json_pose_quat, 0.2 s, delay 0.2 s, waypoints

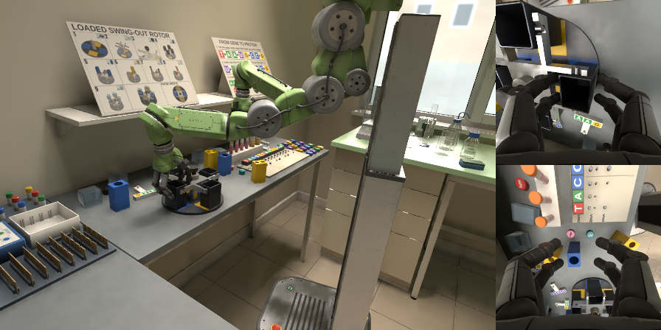R 462 -145 186, 0 0 -100, -97 25 0, 52, tips 19 -33 146, 18 34 147, -18 33 146, -18 -33 146. L 510 291 79, -6 -28 -96, 25 92 -28, 54, tips 18 36 147, 18 -35 147, -18 -35 146, -18 35 146. Base. Camera -12 1083 527, 31 -88 -35, -93 -35 7
{"right": {"position": [0.462, -0.145, 0.186], "rotation": [0.001, -0.611, 0.792, -0.001], "gripper": 0.052, "thumb": [0.019, -0.033, 0.146], "index": [0.018, 0.034, 0.147], "middle": [-0.018, 0.033, 0.146], "ring": [-0.018, -0.033, 0.146]}, "left": {"position": [0.510, 0.291, 0.079], "rotation": [0.012, -0.132, -0.981, 0.143], "gripper": 0.054, "thumb": [0.018, 0.036, 0.147], "index": [0.018, -0.035, 0.147], "middle": [-0.018, -0.035, 0.146], "ring": [-0.018, 0.035, 0.146]}, "base": [0.000, 0.000, 0.000]}

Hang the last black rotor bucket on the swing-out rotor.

{"right": {"rotation": [0.004, -0.611, 0.792, 0.004]}, "left": {"position": [0.510, 0.291, 0.107], "rotation": [0.012, -0.131, -0.981, 0.142], "gripper": 0.056, "index": [0.018, -0.037, 0.147], "middle": [-0.018, -0.036, 0.146]}, "base": [-0.001, 0.000, 0.000]}
